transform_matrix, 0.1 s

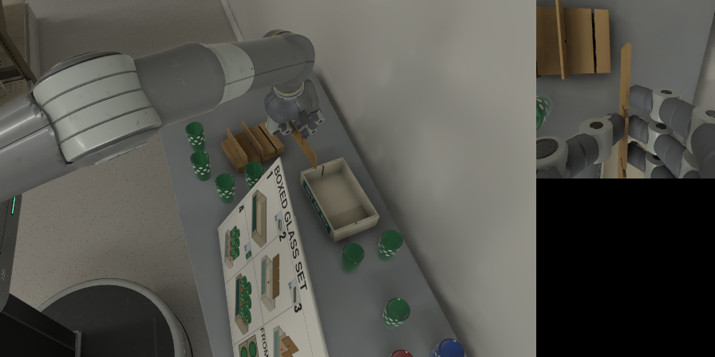R 706 293 165, 14 22 -96, 94 26 20, 0, tips 0 -11 175, 30 9 177, 0 9 178, -30 9 177. Camera 538 -346 964, 9 53 -84, 98 -18 -2
matrix: -0.299 0.944 0.139 0.706 0.938 0.264 0.225 0.293 0.175 0.198 -0.964 0.165; gripper: 0.000; thumb: 0.000 -0.011 0.175; index: 0.030 0.009 0.177; middle: 0.000 0.009 0.178; ring: -0.030 0.009 0.177

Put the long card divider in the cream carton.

matrix: -0.282 0.941 0.187 0.732 0.944 0.238 0.228 0.247 0.170 0.241 -0.955 0.164; gripper: 0.001; thumb: 0.000 0.015 0.161; index: 0.030 -0.004 0.172; middle: 0.000 -0.006 0.171; ring: -0.030 -0.004 0.172
